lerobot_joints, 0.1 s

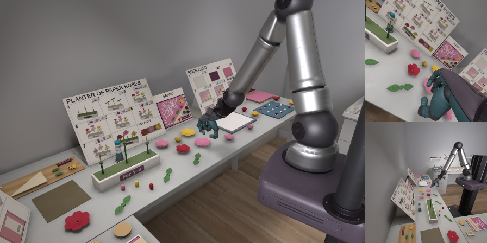R joints 35 28 19 127 18 -11 -29, 470 -103 99, -1 -1 -100, 98 -18 -1, 16, tips 17 25 106, 17 68 108, 6 44 74, -10 40 66, -22 39 60. Torso joints 654. Base. Camera -45 720 645, 56 -71 -44, -79 -61 -2
{"j1.pos": 35.0, "j2.pos": 28.1, "j3.pos": 19.3, "j4.pos": 127.2, "j5.pos": 17.7, "j6.pos": -10.8, "j7.pos": -29.0, "grip.pos": 17, "thumb_x.pos": 16.8, "thumb_y.pos": 24.6, "thumb_z.pos": 106.4, "index_x.pos": 17.1, "index_y.pos": 67.7, "index_z.pos": 107.6, "middle_x.pos": 5.9, "middle_y.pos": 43.9, "middle_z.pos": 74.5, "ring_x.pos": -10.1, "ring_y.pos": 40.1, "ring_z.pos": 65.8, "little_x.pos": -21.5, "little_y.pos": 39.0, "little_z.pos": 59.8, "t1.pos": 654.2, "forward.pos": 0.0, "left.pos": 0.0, "turn_left.pos": 0.0}

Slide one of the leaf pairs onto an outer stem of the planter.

{"j1.pos": 41.6, "j2.pos": 38.3, "j3.pos": 28.0, "j4.pos": 124.6, "j5.pos": 5.6, "j6.pos": -13.9, "j7.pos": -32.0, "grip.pos": 14, "thumb_x.pos": 16.8, "thumb_y.pos": 25.6, "thumb_z.pos": 106.4, "index_x.pos": 17.1, "index_y.pos": 65.7, "index_z.pos": 107.6, "middle_x.pos": 5.9, "middle_y.pos": 43.9, "middle_z.pos": 72.7, "ring_x.pos": -9.1, "ring_y.pos": 40.1, "ring_z.pos": 65.8, "little_x.pos": -20.5, "little_y.pos": 39.0, "little_z.pos": 59.7, "t1.pos": 654.2, "forward.pos": 0.0, "left.pos": 0.0, "turn_left.pos": 0.0}
